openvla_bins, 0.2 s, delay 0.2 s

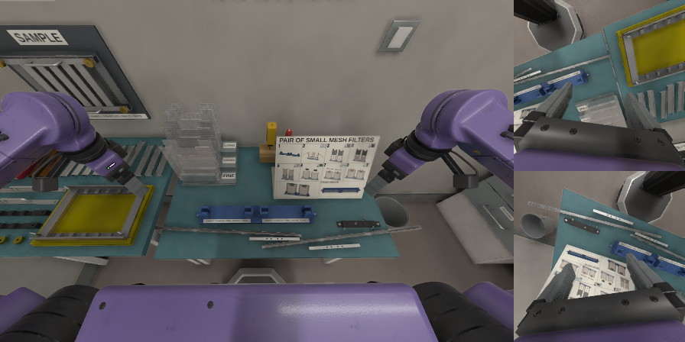R 339 27 456, 0 58 82, -86 42 -29, 94. L -341 32 453, 0 58 82, -87 -40 29, 94. Base. Head 0 55. Camera 1449, 0 -58 -82

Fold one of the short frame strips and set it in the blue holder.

128 128 128 128 128 128 255 136 137 138 128 136 140 146 128 128 128 128 128
